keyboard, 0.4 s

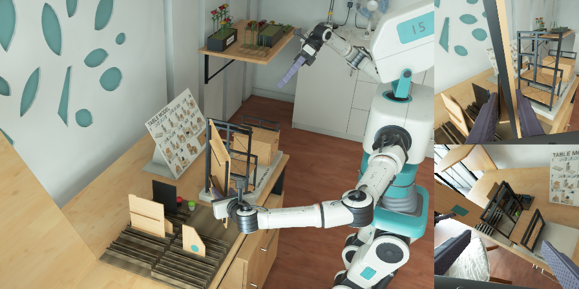R 281 745 1695, -61 66 -44, -1 55 84, 128. L 29 919 1204, -28 29 91, 95 -7 31, 30. Base. Camera 1248, 1 52 85, 100 -2 0

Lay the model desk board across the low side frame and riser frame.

L> d83 f13 w75 i6 e21 j4 x30
